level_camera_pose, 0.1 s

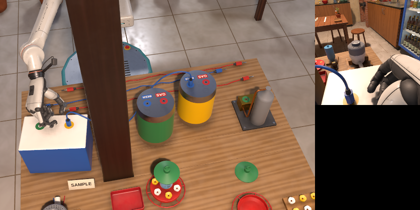R -394 1348 950, 56 80 -21, -40 3 -92, 18, tips 24 38 154, 24 94 156, 9 62 105, -14 57 94, -30 55 84. Base. Camera 1563, 1 79 61, 100 -1 0
R402837488556580479460503408018t500500500i500500500m500500500r500500500l500500500 B500500500

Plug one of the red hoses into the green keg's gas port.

R399835490555581479452510413018
